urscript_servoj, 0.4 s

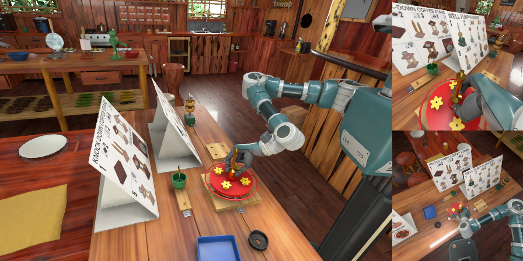R joints 88 23 -101 127 -138 105 -20, 469 21 93, 35 32 -88, 67 -75 0, 17, tips 9 33 122, 26 63 125, 8 66 126, -10 43 56, -22 42 51. Torso joints 684. Base. Camera 587 576 593, 3 -85 -52, -100 -6 4
servoj([1.5278, 0.4035, -1.7642, 2.2170, -2.4166, 1.8346, -0.3442])
rq_move(210)
set_thumb([0.009, 0.033, 0.122])
set_index([0.026, 0.063, 0.125])
set_middle([0.008, 0.066, 0.126])
set_ring([-0.010, 0.043, 0.056])
set_little([-0.022, 0.042, 0.051])
set_torso([0.684])
set_base([0.000, 0.000, 0.0000])

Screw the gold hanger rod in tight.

servoj([1.5723, 0.3928, -1.7867, 2.2163, -2.3754, 1.8192, -0.3160])
rq_move(211)
set_thumb([0.009, 0.032, 0.122])
set_index([0.026, 0.064, 0.125])
set_middle([0.006, 0.066, 0.126])
set_little([-0.021, 0.041, 0.052])
